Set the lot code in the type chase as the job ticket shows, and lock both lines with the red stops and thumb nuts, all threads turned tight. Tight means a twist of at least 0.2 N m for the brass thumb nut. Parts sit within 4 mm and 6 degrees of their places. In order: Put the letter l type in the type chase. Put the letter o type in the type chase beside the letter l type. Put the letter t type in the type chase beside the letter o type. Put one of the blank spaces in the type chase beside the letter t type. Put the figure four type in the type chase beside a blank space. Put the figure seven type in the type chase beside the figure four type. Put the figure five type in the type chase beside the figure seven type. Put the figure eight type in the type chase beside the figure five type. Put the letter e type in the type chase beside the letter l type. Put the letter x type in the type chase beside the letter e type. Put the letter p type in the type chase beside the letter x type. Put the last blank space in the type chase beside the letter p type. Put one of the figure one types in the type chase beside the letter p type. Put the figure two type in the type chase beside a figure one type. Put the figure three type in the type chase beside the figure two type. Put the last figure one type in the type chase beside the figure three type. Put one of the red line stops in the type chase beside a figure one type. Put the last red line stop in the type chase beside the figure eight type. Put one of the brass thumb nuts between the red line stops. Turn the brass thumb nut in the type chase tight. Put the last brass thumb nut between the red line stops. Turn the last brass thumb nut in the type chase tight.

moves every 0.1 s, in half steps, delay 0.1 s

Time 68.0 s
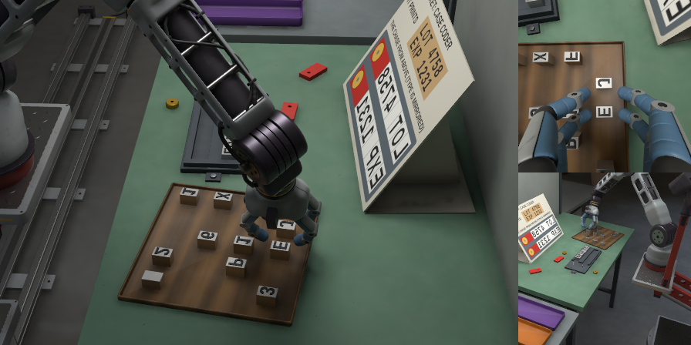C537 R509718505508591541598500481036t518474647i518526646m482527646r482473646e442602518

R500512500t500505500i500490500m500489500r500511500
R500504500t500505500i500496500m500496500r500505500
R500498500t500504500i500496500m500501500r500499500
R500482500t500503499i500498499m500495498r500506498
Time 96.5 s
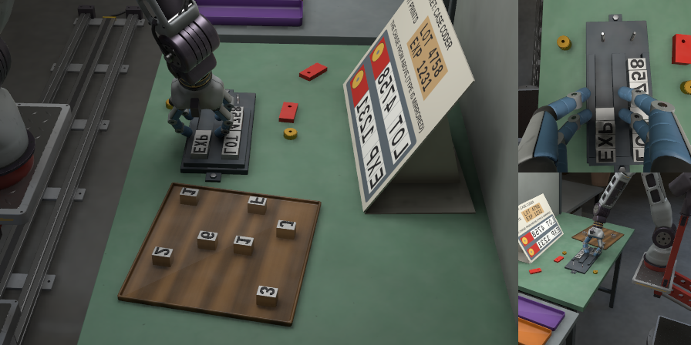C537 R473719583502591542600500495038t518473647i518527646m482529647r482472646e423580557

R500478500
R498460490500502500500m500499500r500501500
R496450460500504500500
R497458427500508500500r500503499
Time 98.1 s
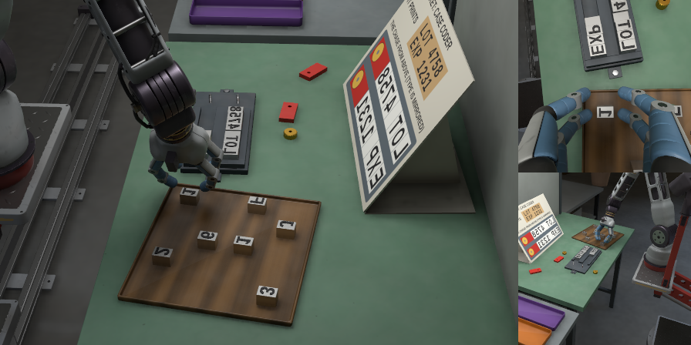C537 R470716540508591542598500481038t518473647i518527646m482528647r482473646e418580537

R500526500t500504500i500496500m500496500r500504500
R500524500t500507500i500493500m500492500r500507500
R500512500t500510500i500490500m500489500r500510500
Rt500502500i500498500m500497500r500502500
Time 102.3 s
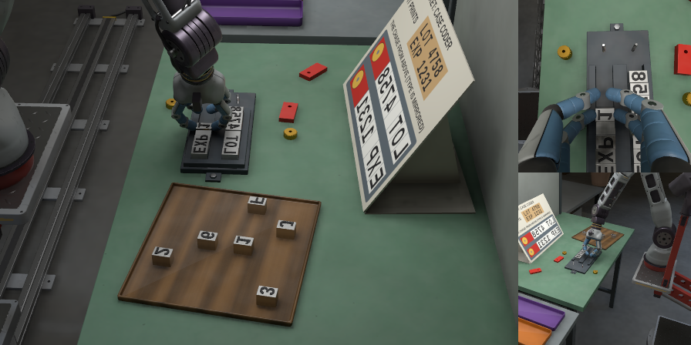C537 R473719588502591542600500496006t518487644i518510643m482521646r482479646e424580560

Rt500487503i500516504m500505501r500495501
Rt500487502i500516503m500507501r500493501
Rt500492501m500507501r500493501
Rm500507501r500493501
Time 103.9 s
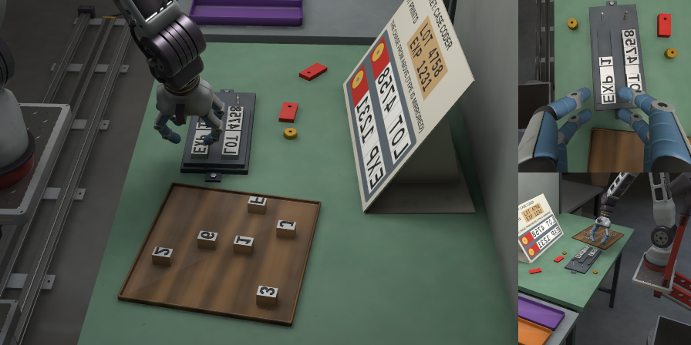C537 R469708557505590542599500490038t518473646i518527646m482528646r482472646e412576547

R485502392499504502500
R485502392499506502500
R487500393497506501500
R487500393497506501500
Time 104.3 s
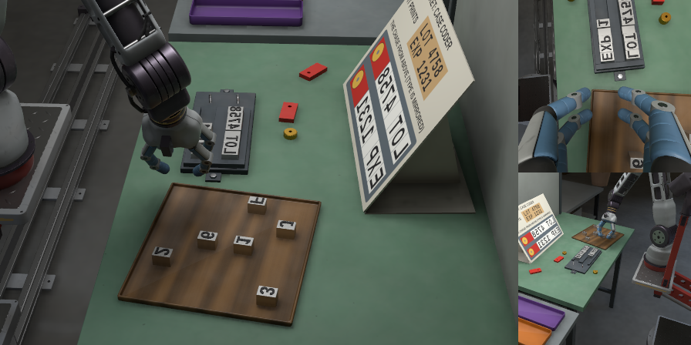C537 R466708534506590542599500486038t518473646i518527646m482528646r482473646e412577538

R487500393497506501500
R486502390500506500500
R486508394500504500500
R488520400499504502500
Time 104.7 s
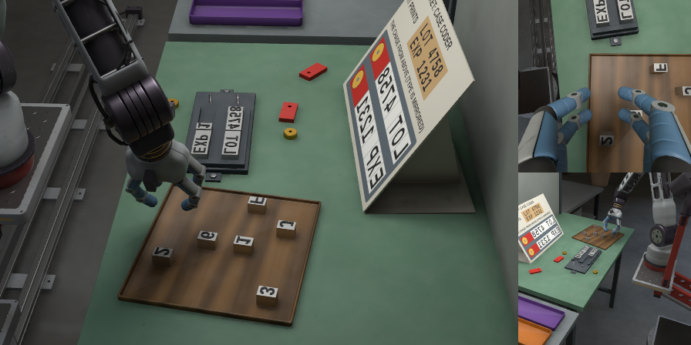C537 R464709512508590542598500482038t518473646i518527646m482528646r482473646e412580527

R490530426497504501500
R496540460
R499532488
R501516498
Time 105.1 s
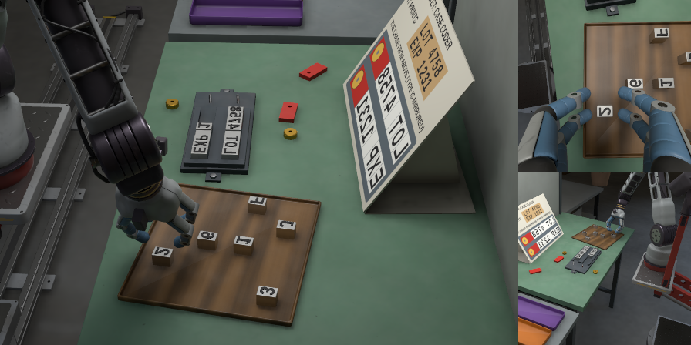C537 R463716502508591542598500480038t518473646i518527646m482528646r482473646e415585518

hold
hold
R499504502
R499516502t500503500i500497500m500497500r500503500
R499528502t500507500i500493500m500493500r500507500
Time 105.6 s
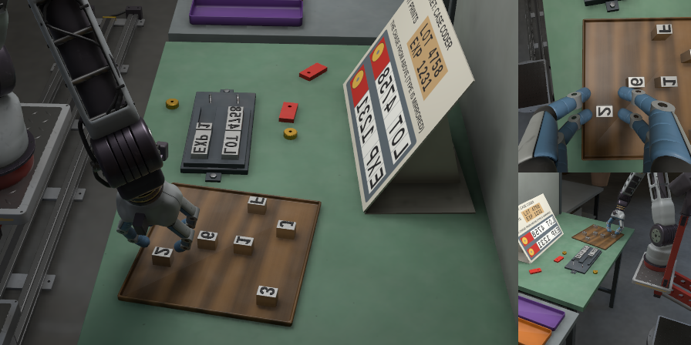C537 R462716502508591541598500480038t518473646i518527646m482528646r482473646e416586518

R500524500t500510500i500490500m500490500r500510500
R500514500t500502500i500499500m500499500r500501500
Rt500503499i500494498m500494498r500506498
R500500500t500505497i500491496m500489496r500511496
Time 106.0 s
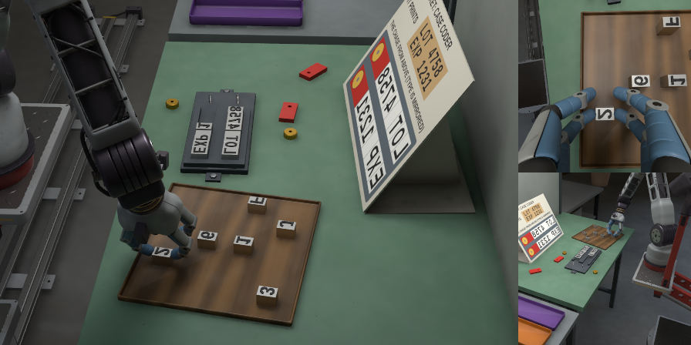C537 R462721502508591541598500480024t518480646i518521646m482522647r482478647e418587516

R500482500t500508497i500488496m500487496r500513496
R501462503
R502438519i500496499r500512496
R504428540
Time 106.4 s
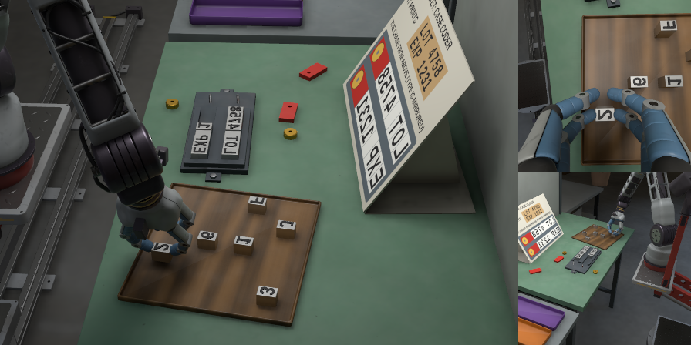C537 R463715502508591541598500480006t518487643i518510642m482521646r482479646e414584520

R507446571501498498500
R511476593500494496500
R512494605501494494500
R511498606501494494500
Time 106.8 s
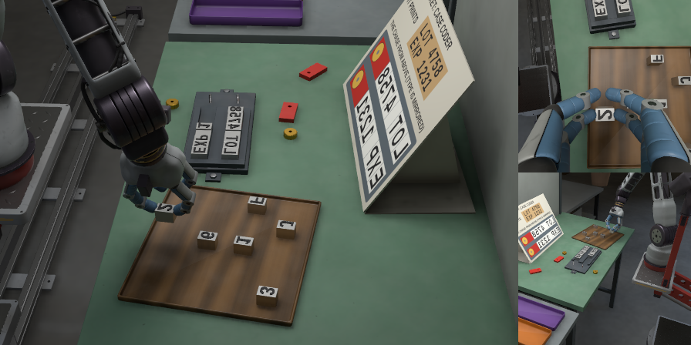C537 R464706518509591541599498483005t518488643i518509642m482521646r482479646e409578533

R512500609501494494500
R512500609500494496500
R511498606500494496500
R511498606501494494500
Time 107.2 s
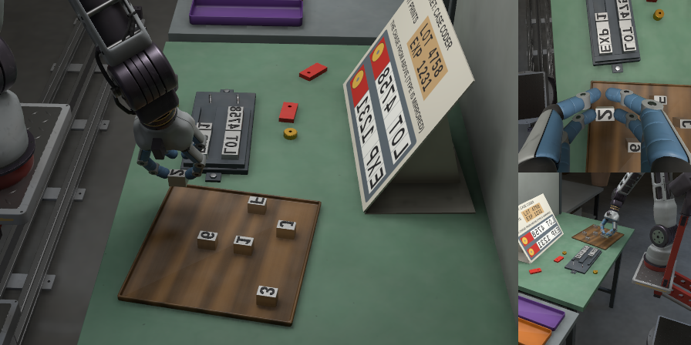C537 R467706540511591541599494487005t518488643i518509642m482521646r482479646e407575543

R513500607501496494500
R513500607501496494500
R513500607501494494500
R512500609501494494500
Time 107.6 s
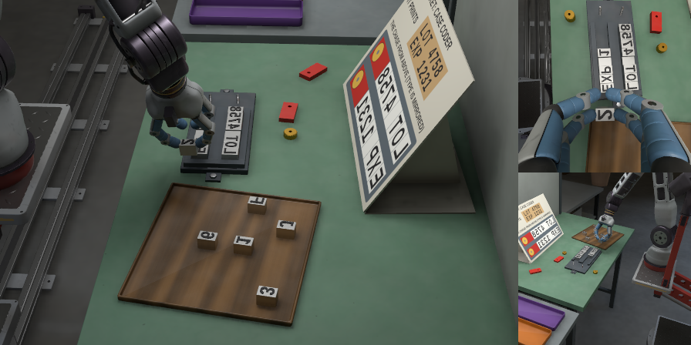C537 R469706563513590541599490491005t518488643i518509642m482521646r482479646e406574552

R512500609501494494500
R511502606
R512514600502496496500
R512530587502496496500
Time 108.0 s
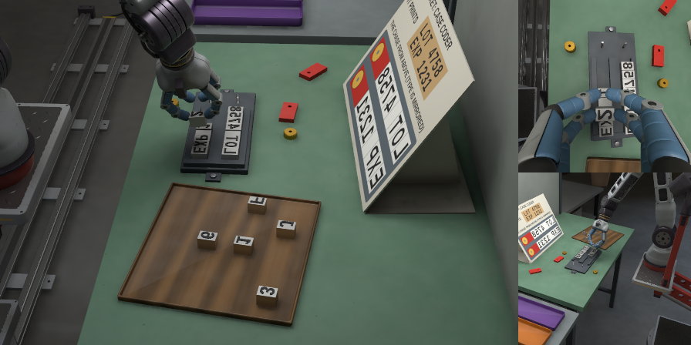C537 R471707585514590541599487494005t518488643i518509642m482521646r482479646e408574559

R507542553502496496500
R502542519
R500528500
R501510498
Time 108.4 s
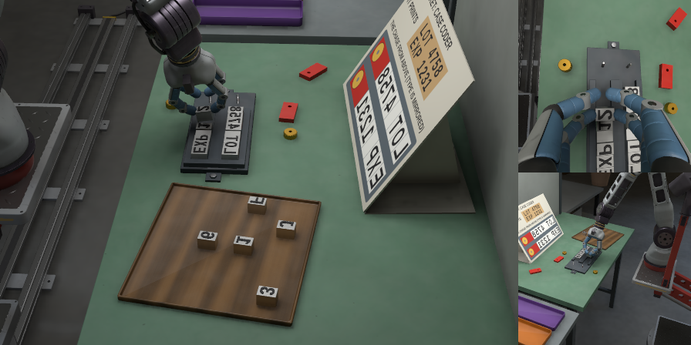C537 R472715594515590542599486496005t518488643i518509642m482521646r482479646e416577563

hold
hold
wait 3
R500502500
R502506501500502500500
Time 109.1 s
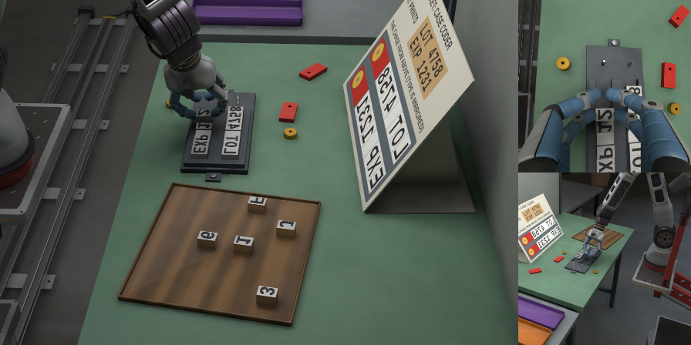C537 R472715594515590542599485496005t518488643i518509642m482521646r482479646e416577562

R500508500
R496506500
R498506499500500504500
R504508497500500513500
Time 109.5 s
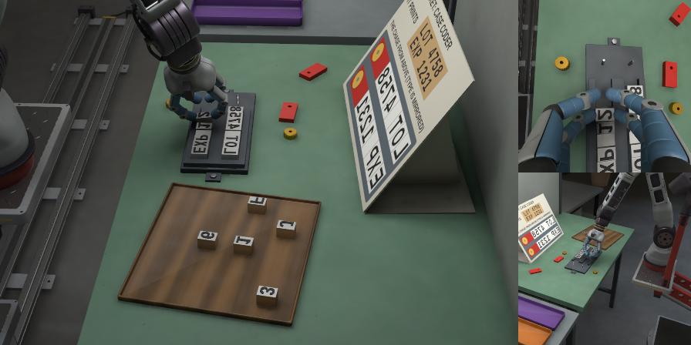C537 R472716594515590542599485495005t518488643i518509642m482521646r482479646e417577563

R509510496502500519500
R507508495502500519500
R506508496499500515500
R504504497
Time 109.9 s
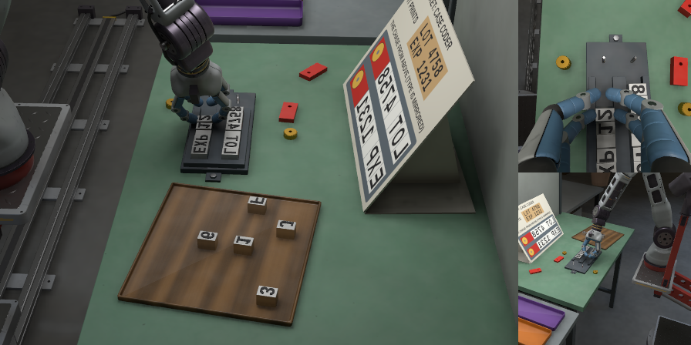C537 R473718593504590542600498495005t518488643i518509642m482521646r482480646e423580562

hold
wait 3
Rt500499500
Rt500497501i500504501m500492497r500508497
Rt500490503i500511504m500500499r500500499
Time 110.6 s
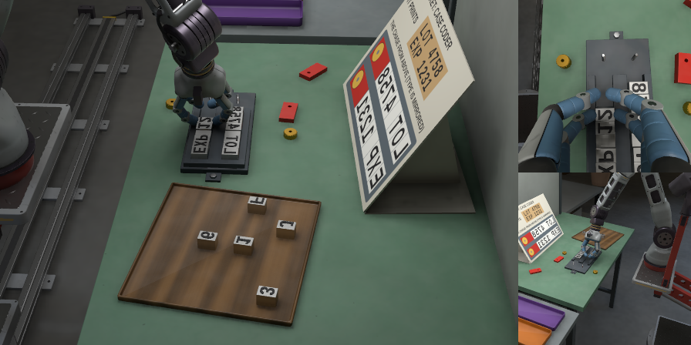C537 R473719593502591542600500495007t518487643i518510642m482521646r482480646e424580562

Rt500487503i500517504m500506501r500494501
Rt500488502i500515503m500507501r500493501
Rm500506501r500493501
Rr500494501
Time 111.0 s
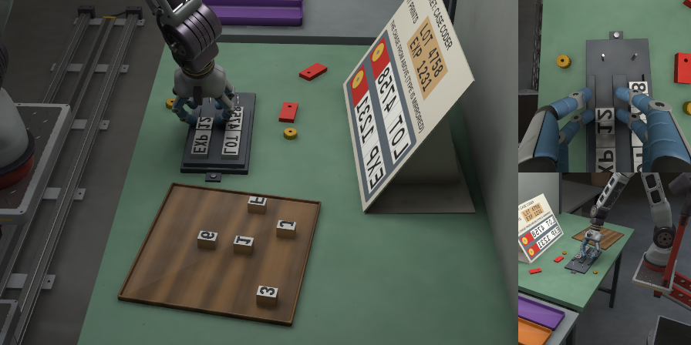C537 R473719593502591542600500495036t518473646i518526646m482527646r482475646e424580562

Rr500495501
R500498500m500502500r500496501
R500482500r500496501
R502464496m500501500r500498500
R509452469m500499500r500502500
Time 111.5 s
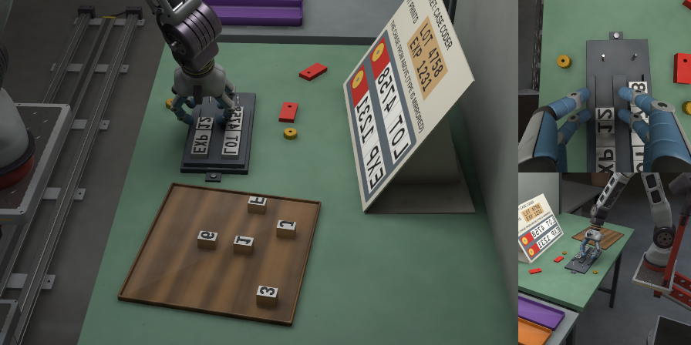C537 R473716593502591542600500496039t518472646i518527646m482529647r482470647e420579562

R518454433500502500500
R524470404502504501500
R529490394500504500500
R529500389499504502500
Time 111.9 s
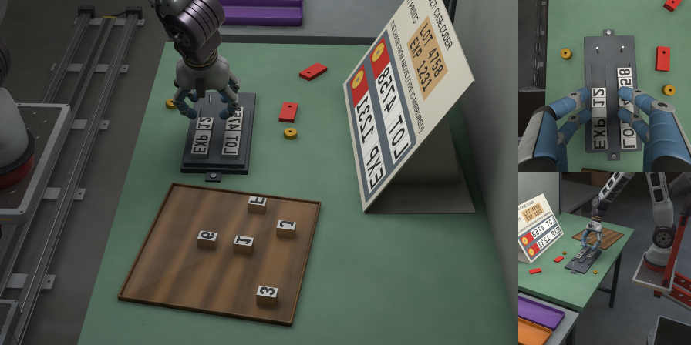C537 R477709578503590543600500494039t518472646i518527646m482528646r482472647e417577554

R529500389499504502500
R529500389500506500500
R531502390498506499500
R529502389
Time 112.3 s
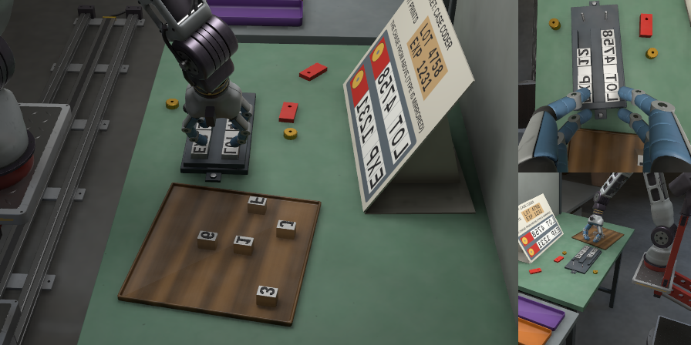C537 R483708555504590543600500490039t518472646i518527646m482528646r482472647e422580544

R529502389497504501500
R529500389
R531500390500504500500
R531500390500504500500
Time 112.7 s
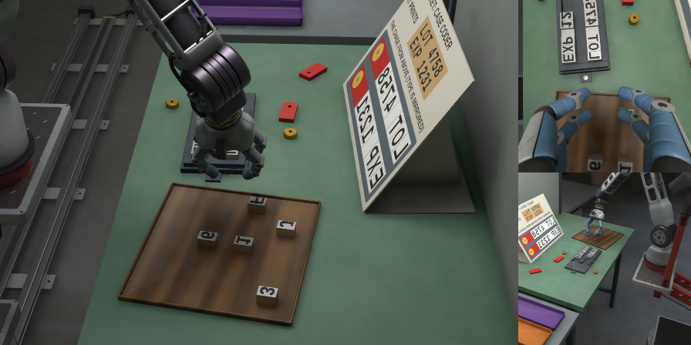C537 R490709532505591542599500488039t518472646i518527646m482528646r482472647e427585533

R529500389500506500500
R528500391
R528500391498504499500
R531500390497504501500
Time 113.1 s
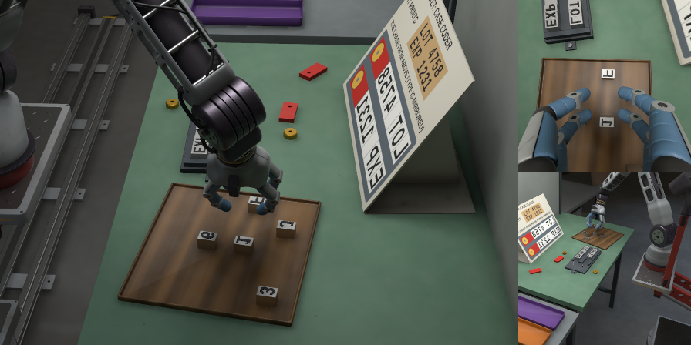C537 R496708509506590542599500485039t518472646i518527646m482528646r482472647e431592521

R529502389500506500500
R529510394500506500500
R525518401
R518532433498502499500
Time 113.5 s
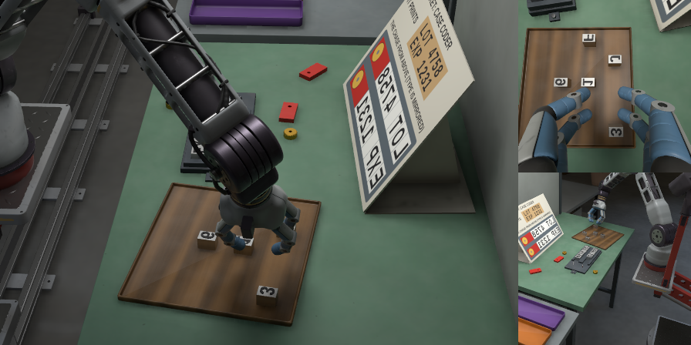C537 R502710487508590542598500481039t518472646i518527646m482528646r482472647e436603509

R508542466
R504530493
hold
hold
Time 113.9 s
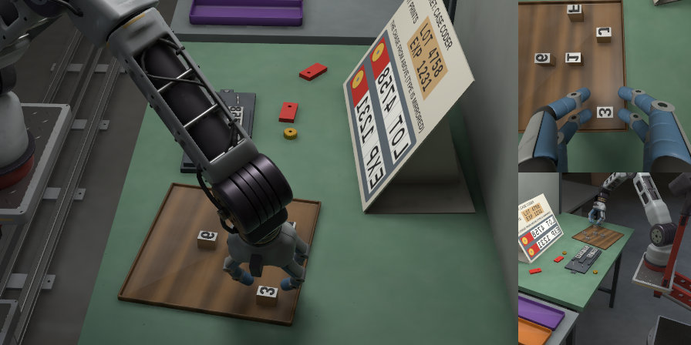C537 R504716480508591542598500481039t518472646i518527646m482528646r482472647e438607505

hold
R501516498t500501500i500499500m500499500r500502500
R501528498t500505500i500495500m500495500r500505500
R501526498t500508500i500492500m500492500r500509500
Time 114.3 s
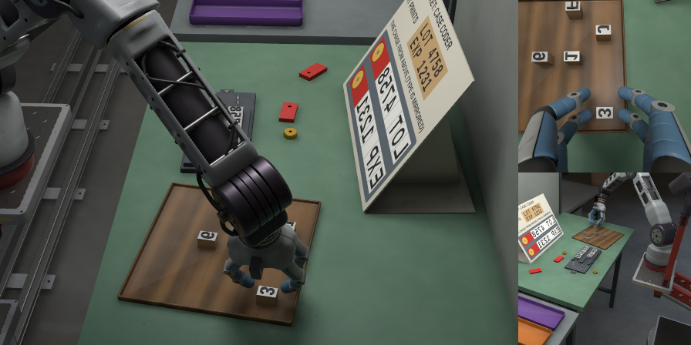C537 R504719480508591541598500481036t518474646i518526646m482526646r482474647e439608505

R498512499t500510500i500489500m500489500r500511500
Rt500505500i500495500m500495500r500506500
R500500500t500505500i500495500m500501500r500500499
R500482500t500501499i500497499m500494498r500506498
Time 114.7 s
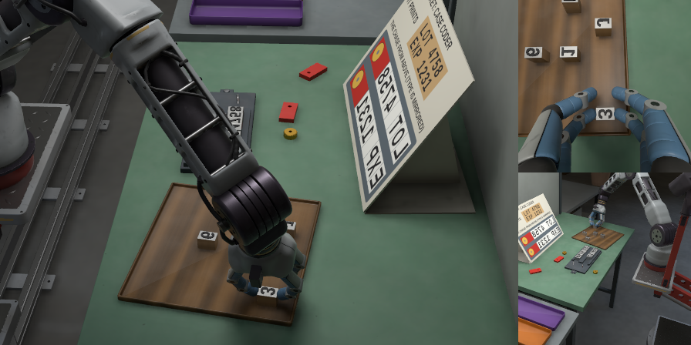C537 R504720480508591541598500481019t518482646i518518647m482522647r482479647e439609504

R500460504t500504498i500492497m500488496r500512496
R494434521t500506497i500489495m500484495r500516495
R488426546i500491496
R480446575501498498500i500495498m500485495r500515495
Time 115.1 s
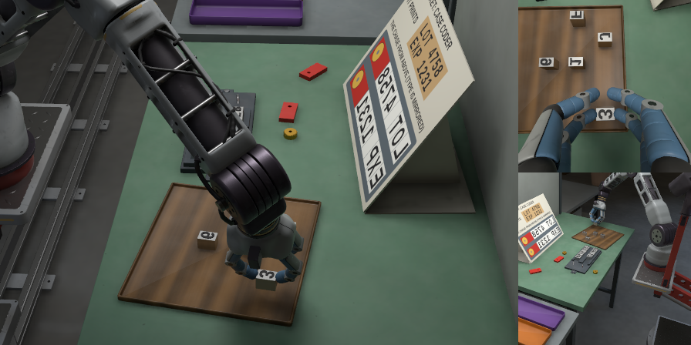C537 R503709484509591541598499480003t518488644i518508642m482521647r482480647e435602510

R476476597500496496500i500499500
R472494609500494496500
R471498611
R471500611501496498500
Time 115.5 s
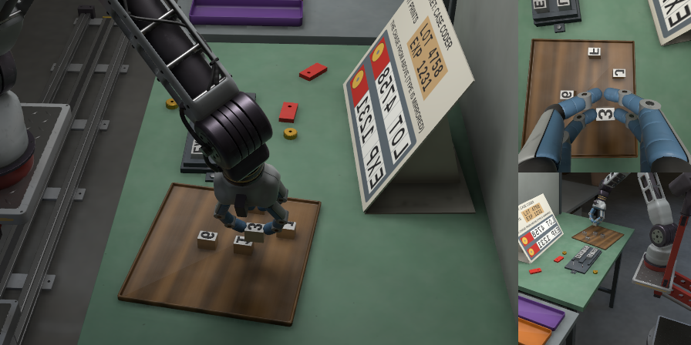C537 R497706506510591541599497483001t518489643i518507642m482521647r482480647e429591522

R471498611500496496500
R471500611500494496500
R471500611500494496500
R471500611
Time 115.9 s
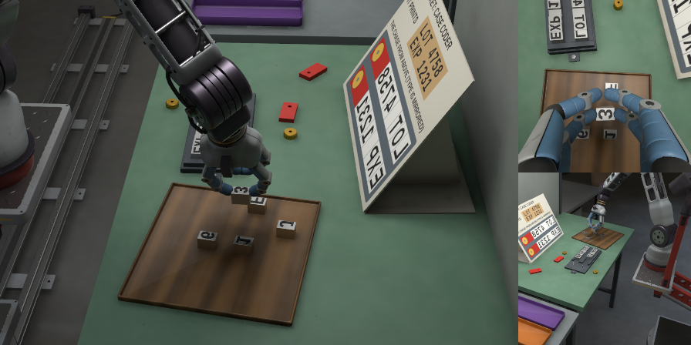C537 R491706529511590541599494487001t518489643i518507642m482521647r482480647e424583534

R471498611500496496500
R471500611500496496500
R472500609502496496500
R472500609502496496500
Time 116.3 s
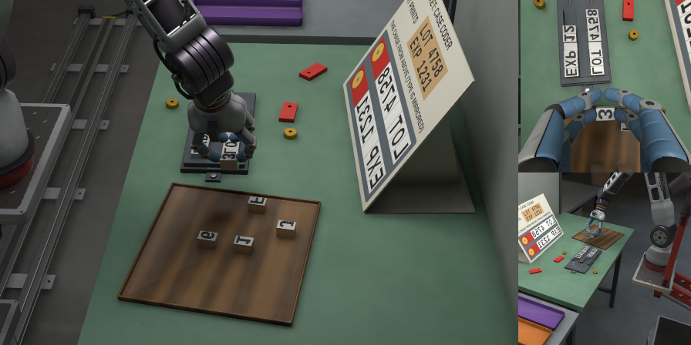C537 R485706552513590541599491489001t518489643i518507642m482521647r482480647e417578545

R471500611500494496500
R471498611500494496500
R471500611
R471500611502496496500
